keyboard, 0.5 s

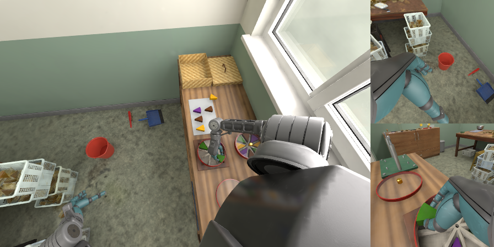R 219 843 165, 47 81 -35, -62 1 -79, 16, tips 15 24 124, 15 68 126, 6 44 66, -10 41 59. L -424 678 -33, 23 81 55, 96 -29 3, 96, tips 15 12 123, 21 -106 124, 4 -106 125, -13 -107 122. Base. Camera 909, 0 90 43, 100 0 0

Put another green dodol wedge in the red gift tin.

R> f14 x14 thumb 0 -4 1 index -1 4 1
